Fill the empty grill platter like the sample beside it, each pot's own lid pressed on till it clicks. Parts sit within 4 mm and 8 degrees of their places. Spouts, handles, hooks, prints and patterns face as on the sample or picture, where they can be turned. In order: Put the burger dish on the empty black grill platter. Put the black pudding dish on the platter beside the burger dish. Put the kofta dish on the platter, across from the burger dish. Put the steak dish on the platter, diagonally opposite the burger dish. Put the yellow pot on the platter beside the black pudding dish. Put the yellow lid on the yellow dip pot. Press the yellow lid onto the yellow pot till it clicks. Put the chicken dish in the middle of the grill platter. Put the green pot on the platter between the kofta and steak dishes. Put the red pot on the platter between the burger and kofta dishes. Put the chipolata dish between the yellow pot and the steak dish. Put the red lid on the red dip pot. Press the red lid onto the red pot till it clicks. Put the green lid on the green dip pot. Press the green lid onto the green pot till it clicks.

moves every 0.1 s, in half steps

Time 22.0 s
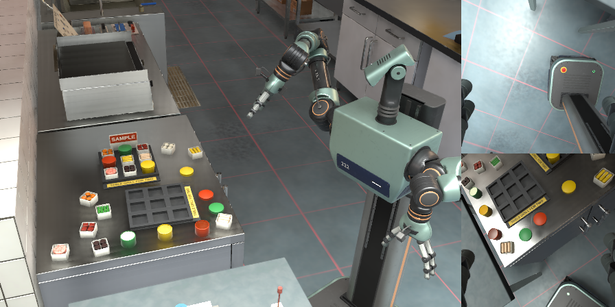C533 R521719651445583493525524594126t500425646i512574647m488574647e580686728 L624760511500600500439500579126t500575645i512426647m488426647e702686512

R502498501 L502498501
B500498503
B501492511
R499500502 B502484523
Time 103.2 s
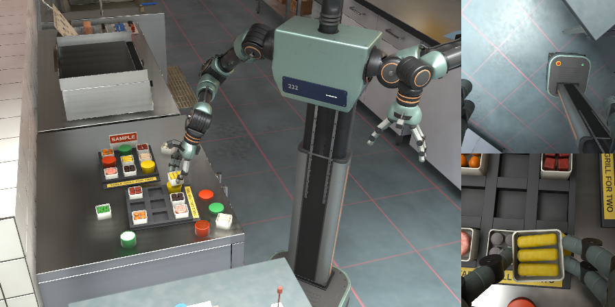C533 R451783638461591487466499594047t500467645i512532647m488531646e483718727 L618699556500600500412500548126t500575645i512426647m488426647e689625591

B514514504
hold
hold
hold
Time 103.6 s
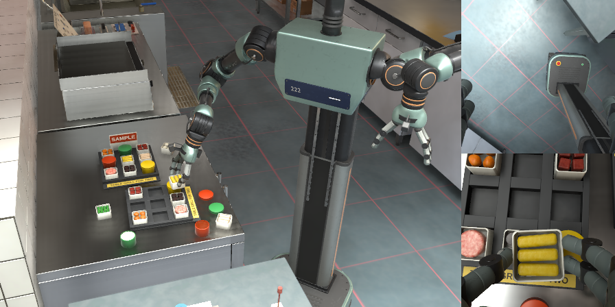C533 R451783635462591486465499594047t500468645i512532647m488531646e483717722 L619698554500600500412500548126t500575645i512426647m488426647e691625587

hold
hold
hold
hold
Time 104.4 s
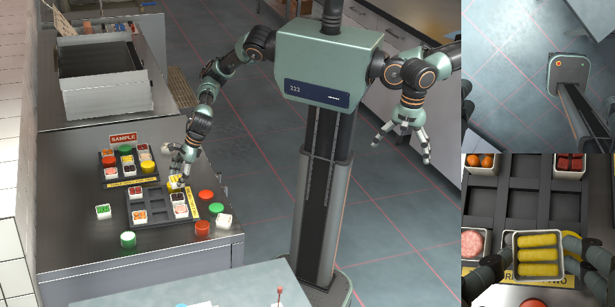C533 R451783635462591486465500594047t500468645i512532647m488531646e484718721 L619698554500600500412500548126t500575645i512426647m488426647e690625587

R478498483500504500500
R457498467500506500500
R444500457500510500500
R438504453499510502500
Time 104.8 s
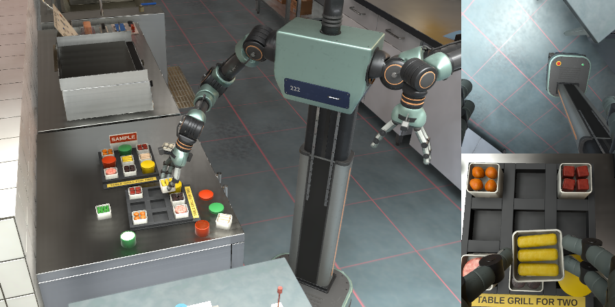C533 R442784628461591488471500596047t500468645i512532647m488531646e484724714 L619698554500600500412500548126t500575645i512426647m488426647e690625587

R445510459499510502500
R465514476
R482512489500504500500
R493506496
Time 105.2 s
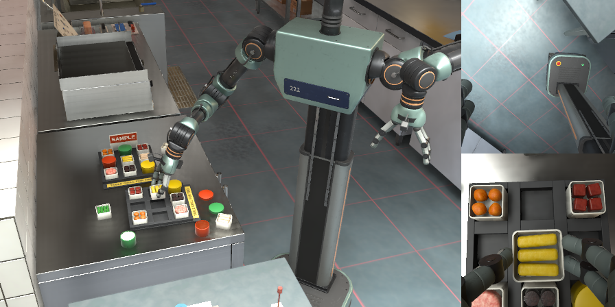C533 R435787623461591490474499597047t500468645i512532647m488531646e486731703 L619698554500600500412500548126t500575645i512426647m488426647e690625587

hold
R501498502
hold
hold
hold
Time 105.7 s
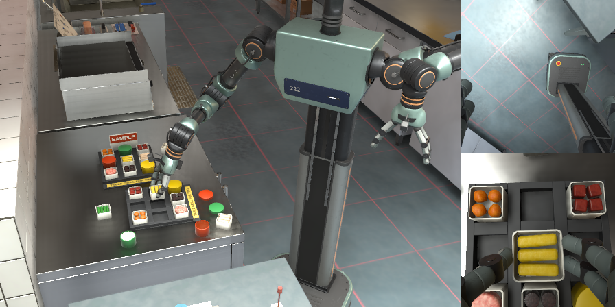C533 R434787623460591490474499597047t500468645i512532647m488531646e486731703 L619698554500600500412500548126t500575645i512426647m488426647e690625587

hold
hold
R499496502
hold
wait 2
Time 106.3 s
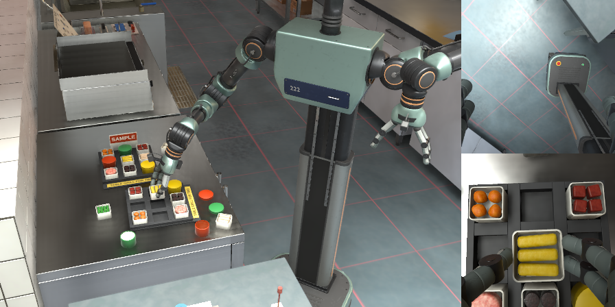C533 R434786623460591490474499597047t500468645i512532647m488531646e486731703 L619698554500600500412500548126t500575645i512426647m488426647e690625587

R499508502499500502500
R502518501
R502528501499502502500
R500532500
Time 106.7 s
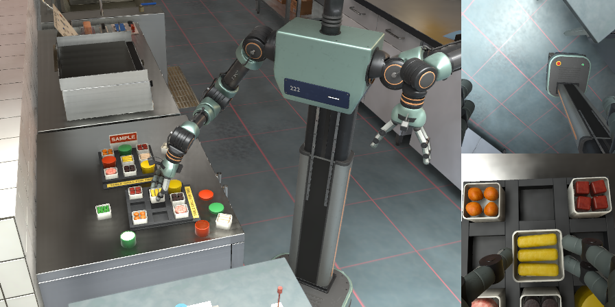C533 R434791623459591490475499597047t500468645i512532647m488531646e488733702 L619698554500600500412500548126t500575645i512426647m488426647e690625587

R501530502499500502500
R501524502
R501518502
R499516502
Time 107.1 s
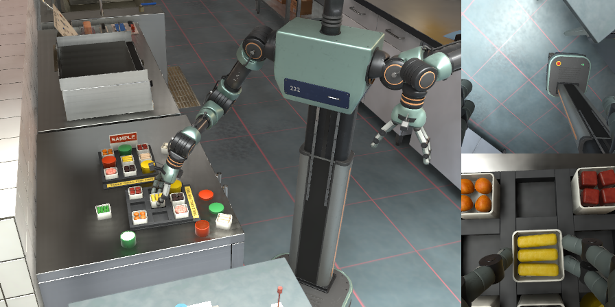C533 R434796623459591490475499597047t500468645i512532647m488531646e491735700 L619698554500600500412500548126t500575645i512426647m488426647e690625587

R499514502
R502510501
R502504501
hold
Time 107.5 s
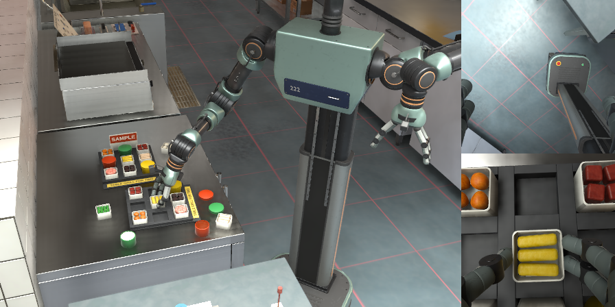C533 R434799622459591490475499597047t500468645i512532647m488531646e493736699 L619698554500600500412500548126t500575645i512426647m488426647e690625587

hold
Rt500504500i500497499m500497500
R499496502t500501500i500499500m500499500
R499494502t500499500i500501500m500501500
Rt500498500i500503500m500502500
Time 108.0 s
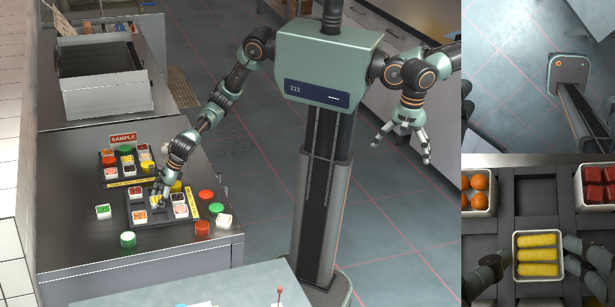C533 R434798623459591490475499597049t500466646i512532647m488532646e492736700 L619698554500600500412500548126t500575645i512426647m488426647e690625587

R501492502t500497500i500504500m500504500
R501488502t500496500i500505500m500505500
R501478502m500504500
R499470498i500502500
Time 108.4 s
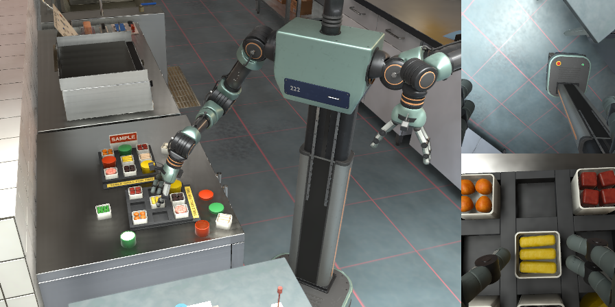C533 R434795623459590490475499597057t500463646i512537647m488537646e491735700 L619698554500600500412500548126t500575645i512426647m488426647e690625587

R491466474498492501500
R479468448496482505500t500499500
R470478423496474507500
R465488411496472507500
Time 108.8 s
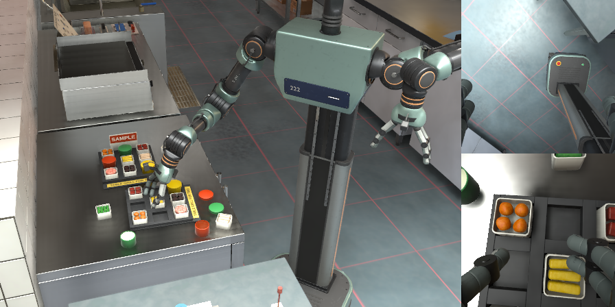C533 R429790610457589482462500593058t500462646i512537647m488537646e489736694 L619698554500600500412500548126t500575645i512426647m488426647e690625587

R463494404496470507500
R462496406495470509500
R462498406493470509500
R463498411493470509500
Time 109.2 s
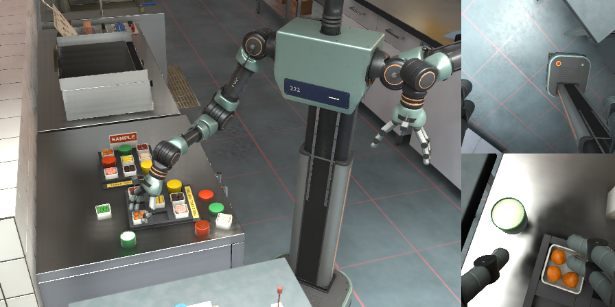C533 R421789589458586470443500582058t500462646i512537647m488537646e488738676 L619698554500600500412500548126t500575645i512426647m488426647e690625587

R467498420496474507500
R472498430496478507500
R479498450496484505500
R488498470497490503500
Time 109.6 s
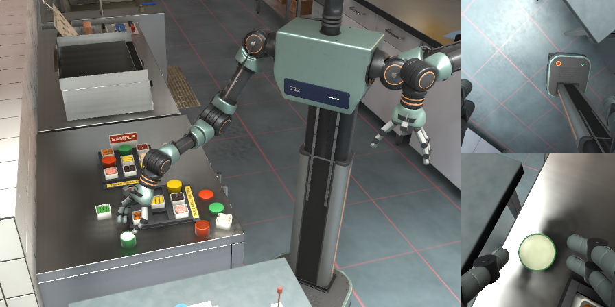C533 R416790575459583462431499573058t500462646i512537647m488537646e486736663 L619698554500600500412500548126t500575645i512426647m488426647e691625587

R495498488498494501500
hold
hold
hold
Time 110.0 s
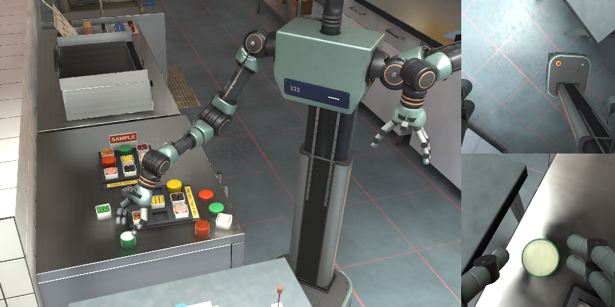C533 R415789574460583461430500571058t500462646i512537647m488537646e486736661 L619698554500600500412500548126t500575645i512426647m488426647e691625587

hold
R499508502
R499518502
R501528502
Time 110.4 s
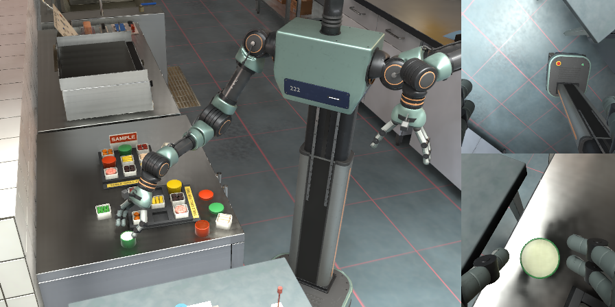C533 R415792574460583461430500572058t500462646i512537647m488537646e486736661 L619698554500600500412500548126t500575645i512426647m488426647e691625587

R501534504
R501536502
R501532502500502500500t500504500i500496500m500496500
R501522502t500508500i500493500m500493500
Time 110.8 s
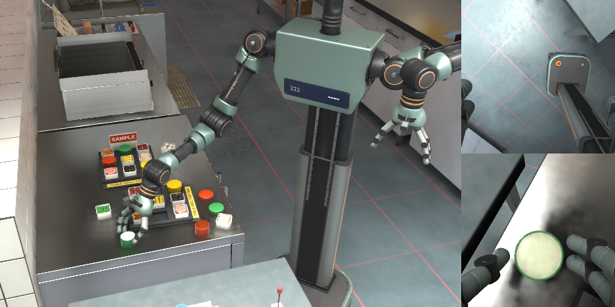C533 R415800575460583461431500572055t500463646i512536647m488535646e487736659 L619698554500600500412500548126t500575645i512426647m488426647e691625587

R499512502t500504500i500497500m500497500
R499504502t500503500i500497500m500498500
Rt500505500i500495500m500495500
hold
Rt500501500i500499500m500495500
Rt500503499i500498500m500498500
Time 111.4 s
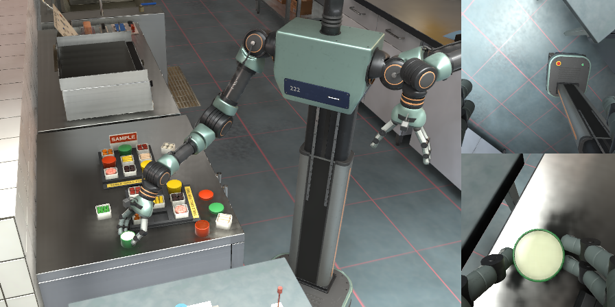C533 R415801575459583461431500572045t500469646i512531647m488530647e487736658 L619698554500600500412500548126t500575645i512426647m488426647e691625587

R501496502t500505498i500497499m500498499
R501492502
R501478502500496500500t500506499i500496499m500496499
R500462508500492500500
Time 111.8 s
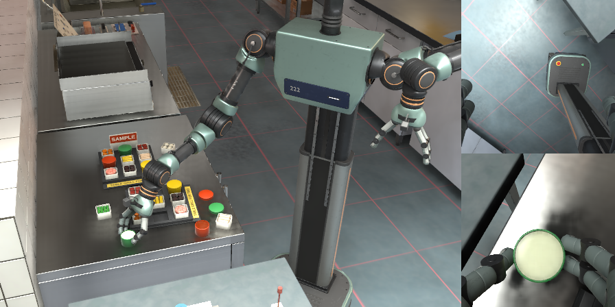C533 R415799575460583461430500571044t500470645i512531647m488531646e487736659 L619698554500600500412500548126t500575645i512426647m488426647e691625587

R499444533500484500500
R499436562500474500500
R502446590500468500500
R503466607500466500500
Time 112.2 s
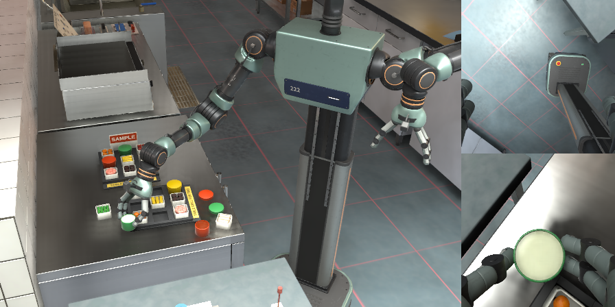C533 R415788585466583455420499559044t500470645i512531647m488531646e481734676 L619698554500600500412500548126t500575645i512426647m488426647e691626587

R504484618498464499500
R502494617498464499500
R502498604500468500500
R503498592500472500500
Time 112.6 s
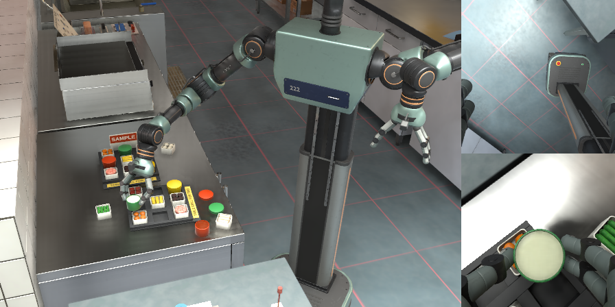C533 R416786609478583448407499538044t500470645i512531647m488531646e472720703 L619698554500600500412500548126t500575645i512426647m488426647e690625587

R504498568500480500500
R503498542500488500500
hold
R502498509501498498500
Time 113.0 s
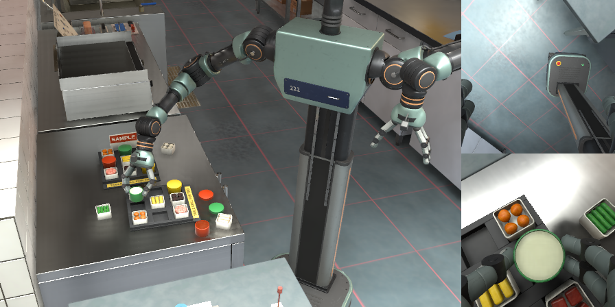C533 R416786619484583446404499528044t500470645i512531647m488531646e468710712 L619698554500600500412500548126t500575645i512426647m488426647e690625587

hold
hold
hold
R502506501
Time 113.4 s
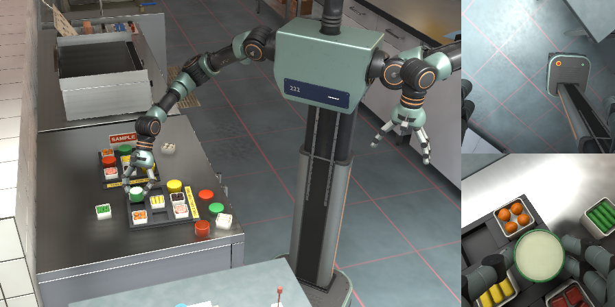C533 R416786619484583446404500527044t500470645i512531647m488531646e468710712 L619698554500600500412500548126t500575645i512426647m488426647e690625587

R501518502
R502528501
R501534502
R502530501
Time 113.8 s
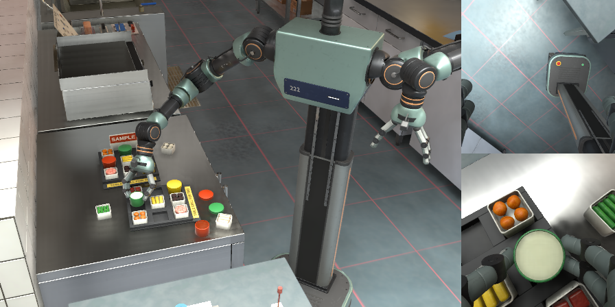C533 R416793619485583446404500527044t500470645i512531647m488531646e471715709 L619698554500600500412500548126t500575645i512426647m488426647e690625587

R501524502
R503518503
R503516503
R501514502
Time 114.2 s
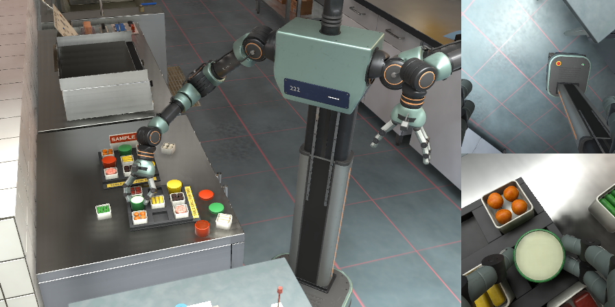C533 R416797619485583446404500527044t500470645i512531647m488531646e473719707 L619698554500600500412500548126t500575645i512426647m488426647e690625587

R500510500
R502504501
hold
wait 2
Rt500502500i500498500m500498500
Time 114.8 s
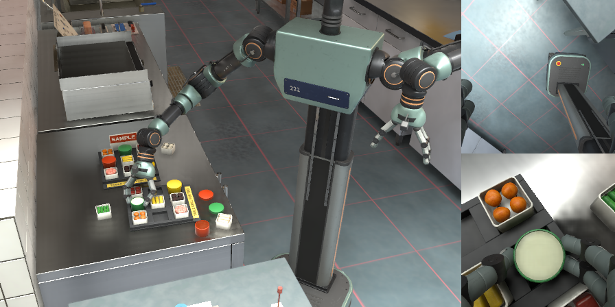C533 R416798619485583446404500527044t500470645i512531647m488531646e474720707 L619698554500600500412500548126t500575645i512426647m488426647e690625587

R499496502t500499500i500499500m500499500
Rt500499500i500502500m500502500
R502494501t500498500i500503500m500503500
R502492501t500497500i500504500m500504500
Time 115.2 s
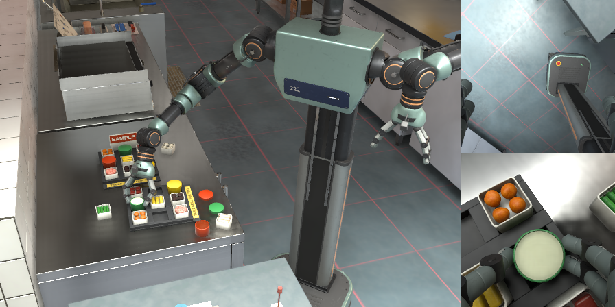C533 R416798619485583446404500527047t500468646i512532647m488532647e473720707 L619698554500600500412500548126t500575645i512426647m488426647e690625587

R501486502t500495500i500504500m500504500
R501476502
R506466500t500496500i500503500m500503500
R530462488t500497500
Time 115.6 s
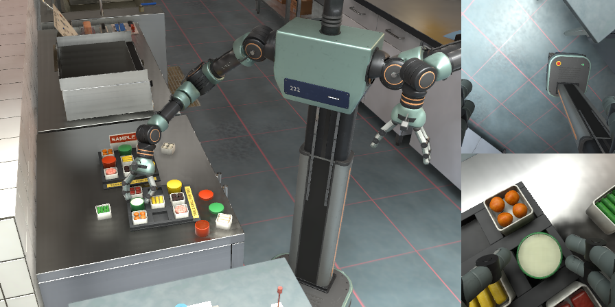C533 R417794619484583446404500528056t500463646i512536647m488536647e472717709 L619698554500600500412500548126t500575645i512426647m488426647e690625587

R557464475502500501500i500502500
R582474461
R594486454
R601494452501500498500
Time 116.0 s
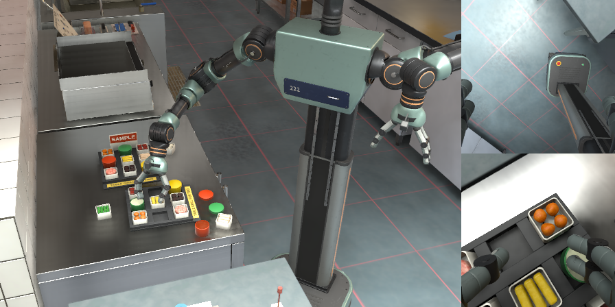C533 R429789613484583447404499528059t500461646i512537647m488537647e475719711 L619698554500600500412500548126t500575645i512426647m488426647e690625587

R603496452
R601496452
R599498451502500499500
R599500453
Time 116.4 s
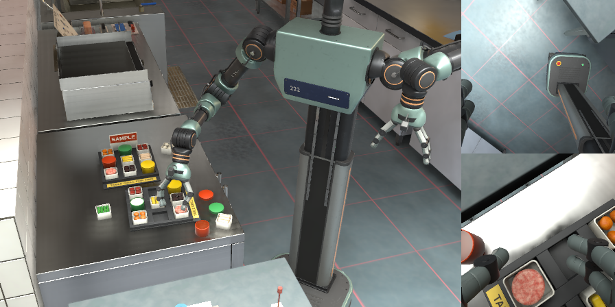C533 R453788601485584448404500528059t500461646i512537647m488537647e490733706 L619698554500600500412500548126t500575645i512426647m488426647e690625587

R600502454
R591502457
R581504463
R560504473
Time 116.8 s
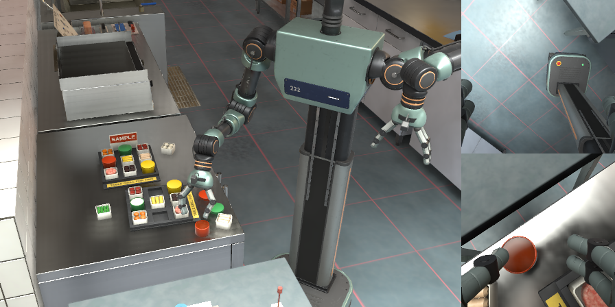C533 R472789592485584449404500528059t500461646i512537647m488537647e514744694 L620698554500600500412500548126t500575645i512426647m488426647e690625587

R535504485
R514502494
R504500501501500498500
hold
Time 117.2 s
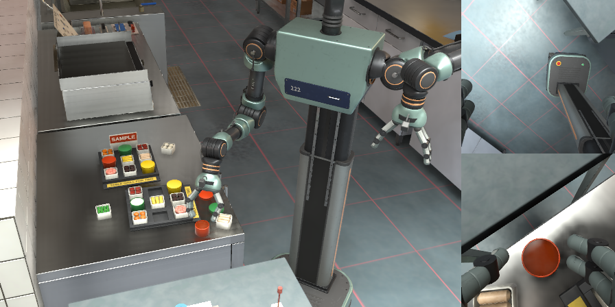C533 R477790589485585449404500528059t500461646i512537647m488537647e520745691 L620698554500600500412500548126t500575645i512426647m488426647e690625587

hold
hold
R499508502
R499518502
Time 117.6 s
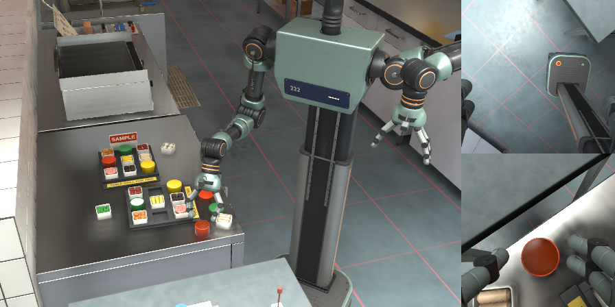C533 R477790590485585449404500528059t500461646i512537647m488537647e520745691 L620698554500600500412500548126t500575645i512426647m488426647e690625587

R499528504
R499532504
R499536504
R499532502t500504500i500496500m500496500
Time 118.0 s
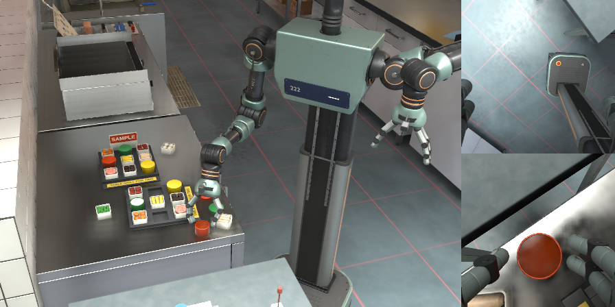C533 R477797590485585449404500528059t500461646i512537647m488537647e521745691 L619698554500600500412500548126t500575645i512426647m488426647e690625587

R501522502t500511500i500489500m500489500
R501512502t500504500i500497500m500497500
Rt500502500i500498500m500498500
Rt500501500i500499500m500499500
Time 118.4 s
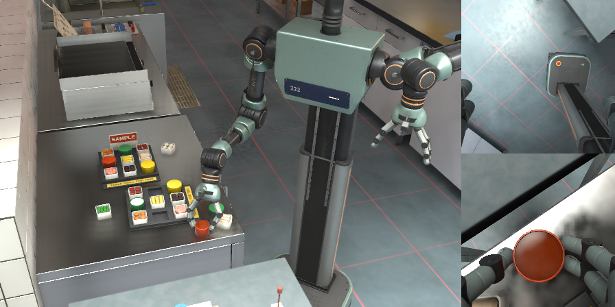C533 R477800590485585449404500528048t500467646i512532647m488532647e521745690 L620698554500600500412500548126t500575645i512426647m488426647e690625587

R499500502t500506499i500495499m500496499
Rm500495499
hold
R499496502t500505499
R499492504
R499480504
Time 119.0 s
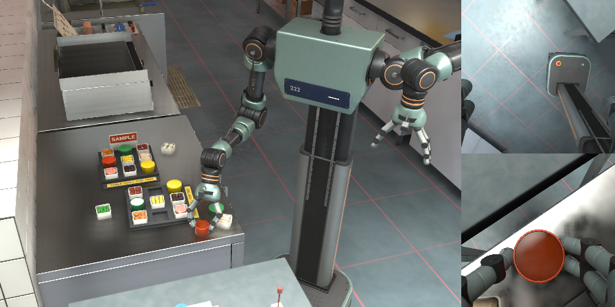C533 R477800590485585449404500528044t500469646i512530646m488531646e521745690 L620698554500600500412500548126t500575645i512426647m488426647e690625587

R496466505
R476448512
R452436522
R429448532
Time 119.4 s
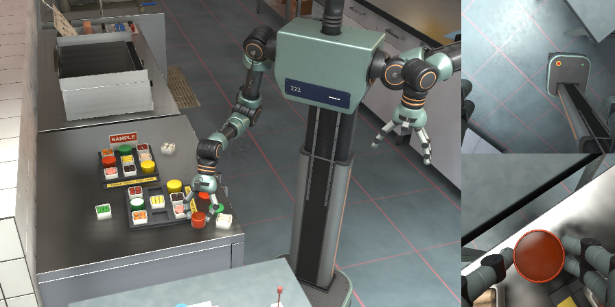C533 R472790592485585449404500528044t500469646i512530646m488531646e513744694 L620698554500600500412500548126t500575645i512426647m488426647e690625587

R410468539
R401484543
R399492542
R410496539
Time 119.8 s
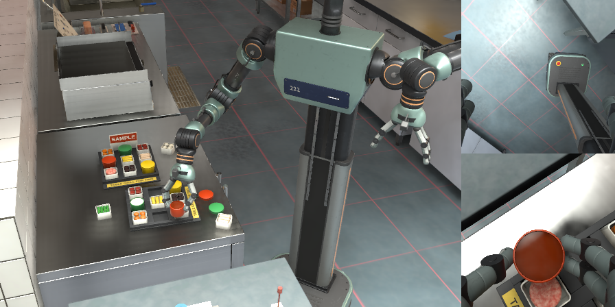C533 R452786600486585449404500528044t500469646i512530646m488531646e489733704 L619698554500600500412500548126t500575645i512426647m488426647e690625587

R421498536499500502500
R445498526
R466498517
R485498508
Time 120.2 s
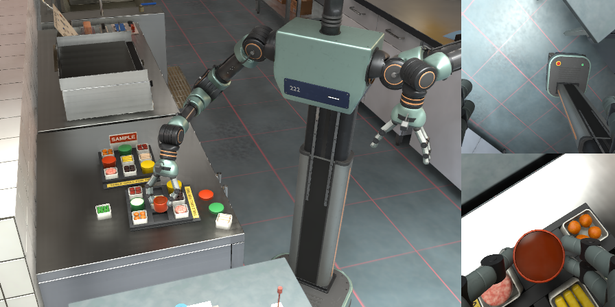C533 R439786605485585449404500528044t500469646i512530646m488531646e479724707 L619698554500600500412500548126t500575645i512426647m488426647e690625587

hold
hold
hold
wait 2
R504498501
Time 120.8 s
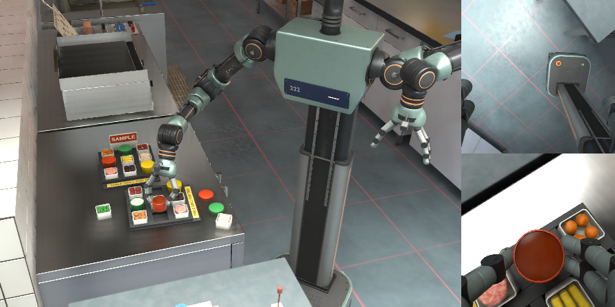C533 R438786605485585449404500528044t500469646i512530646m488531646e479724707 L619698554500600500412500548126t500575645i512426647m488426647e690625587

hold
hold
hold
R501508502
R501520502
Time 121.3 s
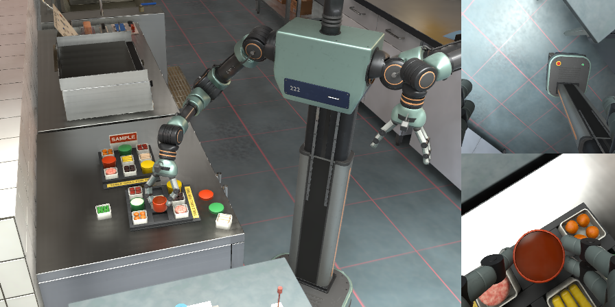C533 R439787605485585449404500528044t500469646i512530646m488531646e479725707 L619698554500600500412500548126t500575645i512426647m488426647e690625587

R502530501
R500532500501500498500
R500530500
R501522502
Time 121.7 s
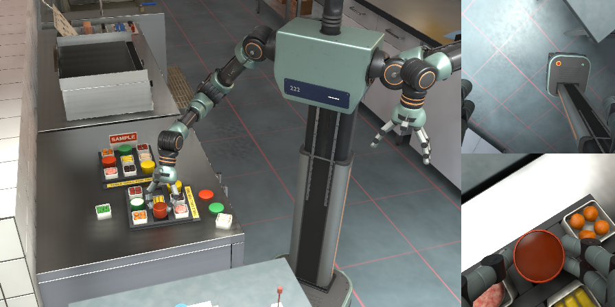C533 R439794605486585449404501528044t500469646i512530646m488531646e483729704 L619698554500600500412500548126t500575645i512426647m488426647e690625587

R501518502
R501516502
R501514502
R501510502
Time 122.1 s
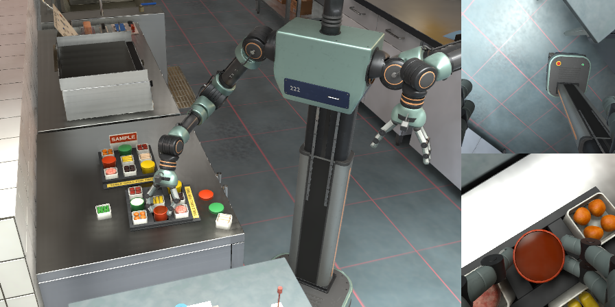C533 R439798605486585449404501528044t500469646i512530646m488531646e485731703 L619698554500600500412500548126t500575645i512426647m488426647e690625587

R499504502
hold
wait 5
R499496502
hold
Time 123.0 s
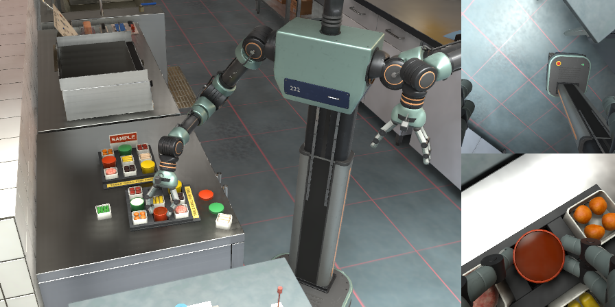C533 R439799605486585449404501528044t500469646i512530646m488531646e485731703 L619698554500600500412500548126t500575645i512426647m488426647e690625587

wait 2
Rt500502500i500498500m500498500
R502496501t500499500i500499500m500499500
Rt500498500i500502500m500502500
Rt500497500i500503500m500503500
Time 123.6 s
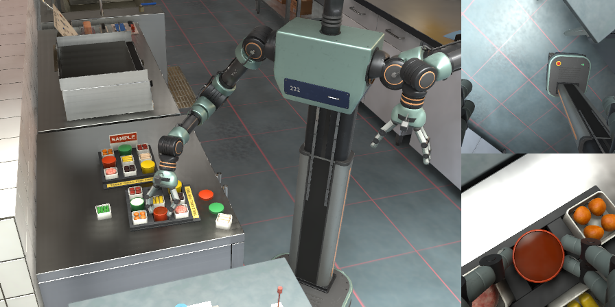C533 R439798605486585449404501528047t500467646i512531647m488532646e485731703 L619698554500600500412500548126t500575645i512426647m488426647e690625587

R499492502t500497500i500505500m500505500
R499486502t500496500m500503500
R501476502m500502500
R508466502t500497500i500503500m500503500
